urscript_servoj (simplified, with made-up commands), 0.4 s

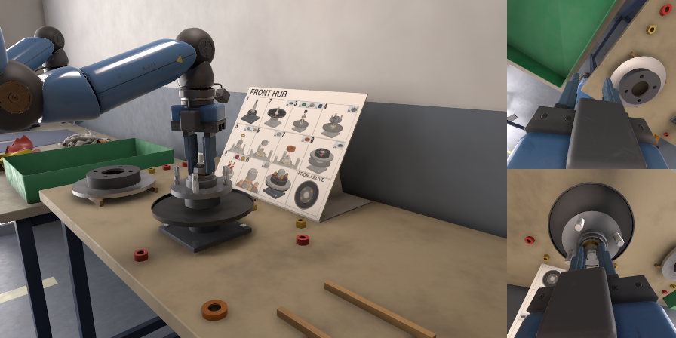R joints -2 16 92 0 -108 150, 529 -199 140, 0 0 -100, -53 85 0, 26. L joints 25 9 110 0 -110 0, 461 395 186, 14 7 -99, 42 -91 0, 46. Torso joints 837. Base. Camera 118 -850 341, 62 74 -26, 76 -65 -2
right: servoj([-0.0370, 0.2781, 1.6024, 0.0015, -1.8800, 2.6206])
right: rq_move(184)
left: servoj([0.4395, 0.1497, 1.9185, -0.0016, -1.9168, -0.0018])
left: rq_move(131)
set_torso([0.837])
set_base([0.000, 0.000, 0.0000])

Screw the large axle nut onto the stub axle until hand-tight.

right: servoj([-0.0328, 0.2781, 1.6066, 0.0097, -1.8805, 2.8895])
right: rq_move(143)
set_base([0.000, 0.000, -0.0001])
